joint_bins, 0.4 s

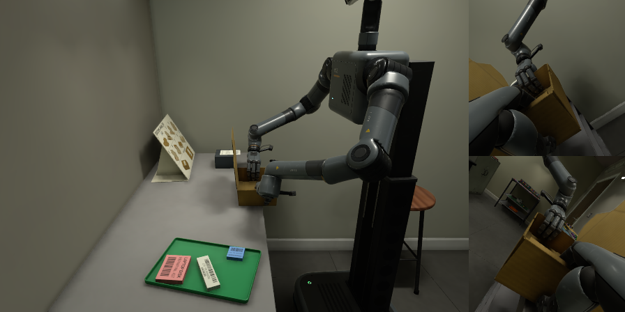R joints 3 50 -27 90 110 -56 -91, 428 -222 845, 7 34 -94, 16 92 35, 5, tips 16 36 122, 24 56 123, 6 59 123, -14 63 119. L joints 24 45 -59 97 101 -36 -73, 416 26 847, 1 -34 -94, -2 94 -34, 7, tips 16 -41 122, 25 -64 123, 6 -66 123, -15 -69 120. Torso joints 816. Base. Camera 594 1114 1462, -4 -94 -35, -100 5 -2

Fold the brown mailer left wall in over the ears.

153 134 89 152 64 158 198 0 128 128 128 128 128 128 128 128 128 128 128 128 155 139 101 136 75 131 192 0 128 128 128 128 128 128 128 129 128 128 129 128 128 128 128 128
